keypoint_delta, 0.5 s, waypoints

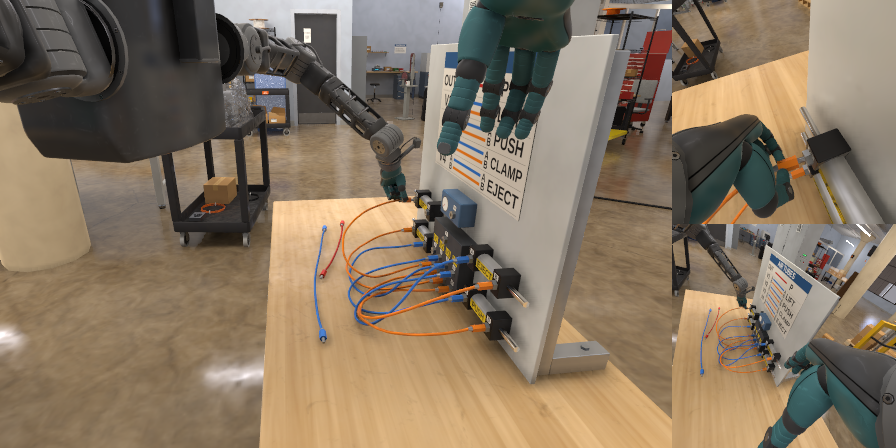R 123 62 366, -15 98 11, 59 0 80, 96, tips 15 -12 123, 21 106 124, 4 106 125, -13 107 122. L 212 428 1193, 36 89 -28, 14 -35 -93, 0, tips 17 -36 105, 19 -58 107, 6 -44 63, -10 -42 56. Base. Camera 575, 0 38 92, 100 0 0

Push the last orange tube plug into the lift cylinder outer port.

R501500500t500500500 L507497498511496506510496506t503481487i504520487m500500500r500500500 B500500500
